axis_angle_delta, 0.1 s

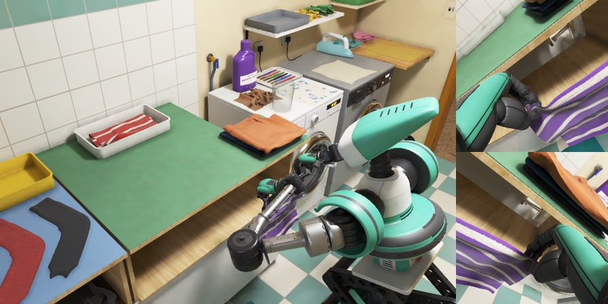R 489 -133 795, 17 4 -98, 99 0 17, 0, tips 15 40 123, 23 55 125, 6 54 124, -10 43 56, -22 42 51. L 485 97 800, 17 -6 -98, -98 1 -18, 0, tips 16 -39 124, 24 -52 126, 6 -50 125, -10 -43 56, -22 -42 51. Base. Camera -225 1017 1791, 59 -58 -55, -70 -71 0

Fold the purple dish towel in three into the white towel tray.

right position: 0.1 -0.1 3.5; rotation: 0.24 0.97 -0.06 0.8; thumb: 0.1 1.4 -0.5; index: -0.1 -0.8 -0.3; middle: 0.0 -0.6 -0.3; ring: 0.0 0.0 0.0; little: 0.0 0.0 0.0
left position: 0.0 0.0 3.4; rotation: -0.06 1.00 -0.01 0.6; thumb: 0.1 -1.8 -0.7; index: -0.3 1.0 -0.4; middle: -0.1 0.7 -0.4; ring: 0.0 0.0 0.0; little: 0.0 0.0 0.0
base: 0.0 0.0 0.0
